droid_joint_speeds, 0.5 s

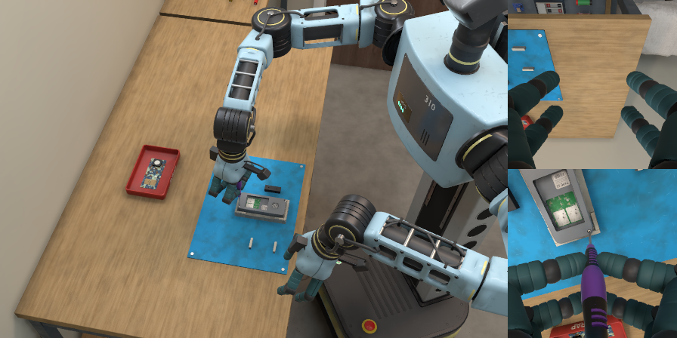R joints 85 23 -87 84 -97 89 -162, 517 -61 77, 4 1 -100, 72 69 4, 3, tips 18 -10 107, 19 9 108, -19 5 109, -19 -5 109. L joints 124 67 -116 118 97 -70 -70, 479 233 177, 31 -17 -94, 49 87 0, 58, tips 19 37 131, 19 -36 131, -19 -37 131, -19 36 131. Torso joints 653. Base. Camera 707 680 1135, -19 -59 -79, -95 31 0

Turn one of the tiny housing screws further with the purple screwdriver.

[0.01, 0.01, 0.00, 0.01, 0.00, 0.01, 0.00, 1.00, 0.000, 0.000, 0.000, 0.000, 0.000, 0.000, 0.000, 0.000, 0.000, 0.000, 0.000, 0.000, 0.00, 0.00, 0.00, 0.00, 0.00, 0.00, 0.00, 0.48, 0.000, 0.000, 0.000, 0.000, 0.000, 0.000, 0.000, 0.000, 0.000, 0.000, 0.000, 0.000, 0.000, 0.000, 0.000, 0.000]
